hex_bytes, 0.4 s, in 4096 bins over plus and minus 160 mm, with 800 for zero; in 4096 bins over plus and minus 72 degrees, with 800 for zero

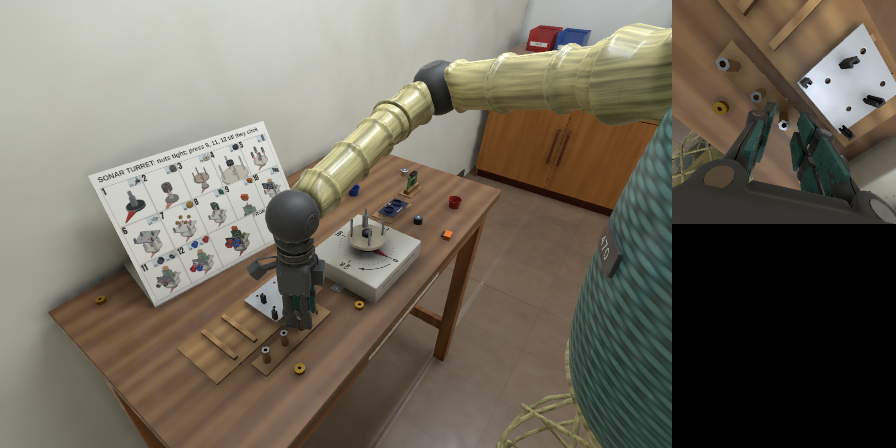R -70 593 513, 0 100 0, 12 0 99, 30. Base. Camera 648, 0 59 81, 100 0 0

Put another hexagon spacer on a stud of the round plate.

7FE7F78B280E7FB7F3BB5800800800
